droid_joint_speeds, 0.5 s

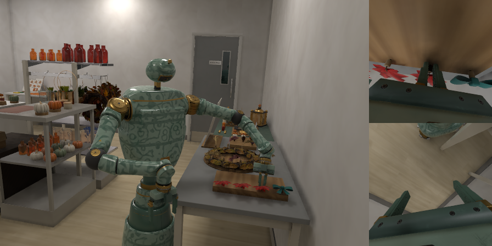R joints 54 39 -71 100 90 -104 89, 434 -194 29, 0 0 -100, 0 100 0, 110. L joints 71 61 -93 74 128 -51 -47, 525 381 50, 28 -42 -87, 83 55 0, 12. Torso joints 376. Base. Camera 1323 -789 683, -77 60 -22, 61 79 4

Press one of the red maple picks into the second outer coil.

[0.00, 0.00, 0.00, 0.01, 0.01, -0.01, 0.01, 0.00, 0.30, 0.18, -0.08, 0.27, -0.03, -0.19, 0.29, 0.93, -0.002, 0.000, 0.000, 0.000]
